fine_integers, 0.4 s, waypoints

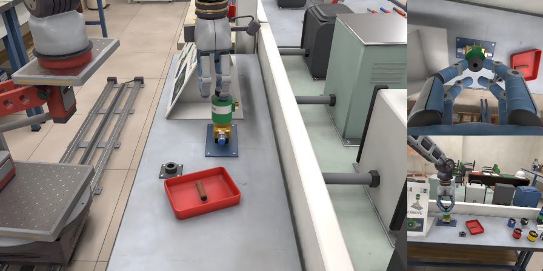R 788 -332 129, 1 -1 -100, 24 -97 1, 23, tips 18 -18 147, 18 20 147, -18 12 144, -18 -12 144. Base. Camera 866 -1019 463, -12 83 -54, 99 13 -2
78825,-33219,12856,31121,3786,138,2271,1828,-1837,14705,1842,2034,14675,-1842,1197,14443,-1842,-1229,14436,0,0,0

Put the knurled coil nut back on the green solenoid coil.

79178,-31687,12871,29597,-10419,98,717,1830,-935,14405,1542,735,14296,-1842,799,14327,-1842,-827,14321,0,-5,-3
